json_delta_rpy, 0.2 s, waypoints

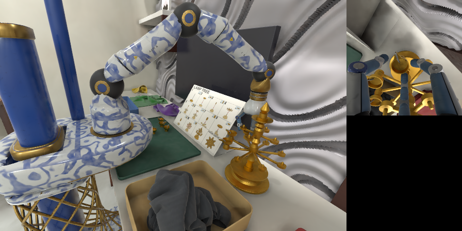R 579 -239 945, 6 0 -100, 16 -99 1, 48, tips 0 -47 147, 20 13 148, -21 13 147. Base. Camera -2 -592 1255, 45 80 -39, 88 -48 4

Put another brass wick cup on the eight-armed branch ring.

{"arm": {"grip": 0.30, "thumb": {"thumb_x": 0.0, "thumb_y": 2.9, "thumb_z": 0.1}, "index": {"index_x": -0.3, "index_y": -0.9, "index_z": -1.4}, "middle": {"middle_x": 1.6, "middle_y": -1.5, "middle_z": -1.0}}}
